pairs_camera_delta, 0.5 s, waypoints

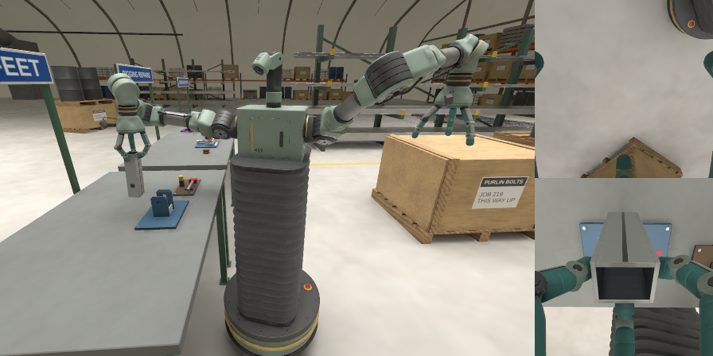R -489 -82 912, -3 93 36, 43 -31 85, 38, tips 0 -33 146, 29 18 147, -12 8 141. L 564 -136 785, -1 93 37, -97 -9 21, 142, tips 0 82 147, 71 -41 147, -71 -41 147. Base. Camera 516, 1 -93 -37

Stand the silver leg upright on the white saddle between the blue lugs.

R: position x=+82 y=-18 z=+4 rotation rx=+0.3 ry=+1.9 rz=-3.3 grip=-15 thumb thumb_x=+0 thumb_y=+26 thumb_z=-10 index index_x=-25 index_y=-30 index_z=-18 middle middle_x=+8 middle_y=-3 middle_z=-3 | L: position x=+1 y=+0 z=+0 | base forward=+0 left=+0 turn_left=+0.0
